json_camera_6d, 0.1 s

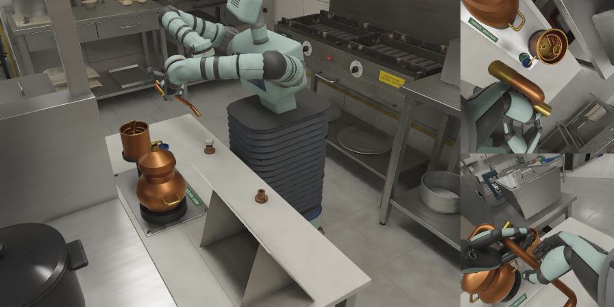R -201 -210 1464, -6 91 -40, -87 15 47, 34, tips 12 16 105, 18 63 105, 4 63 105. L -244 -236 1441, -46 -38 80, -8 -88 -46, 0, tips 11 -35 102, 15 -41 105, 4 -43 104. Base. Camera 927, -3 -84 -54
{"right": {"position": [-0.201, -0.210, 1.464], "rotation": [-0.488, -0.377, -0.787, -0.871, 0.152, 0.467], "gripper": 0.034, "thumb": [0.012, 0.016, 0.105], "index": [0.018, 0.063, 0.105], "middle": [0.004, 0.063, 0.105]}, "left": {"position": [-0.244, -0.236, 1.441], "rotation": [-0.886, 0.274, -0.374, -0.077, -0.883, -0.464], "gripper": 0.000, "thumb": [0.011, -0.035, 0.102], "index": [0.015, -0.041, 0.105], "middle": [0.004, -0.043, 0.104]}, "base": [0.000, 0.000, 0.000]}

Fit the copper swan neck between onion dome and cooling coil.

{"right": {"position": [-0.201, -0.210, 1.464], "rotation": [-0.488, -0.378, -0.787, -0.871, 0.153, 0.467], "gripper": 0.032, "thumb": [0.013, 0.019, 0.105], "index": [0.018, 0.060, 0.105], "middle": [0.004, 0.061, 0.105]}, "left": {"position": [-0.244, -0.237, 1.441], "rotation": [-0.886, 0.276, -0.373, -0.080, -0.883, -0.463], "gripper": 0.000, "thumb": [0.014, -0.044, 0.099], "index": [0.016, -0.032, 0.100], "middle": [0.004, -0.041, 0.103]}, "base": [0.000, 0.000, 0.000]}
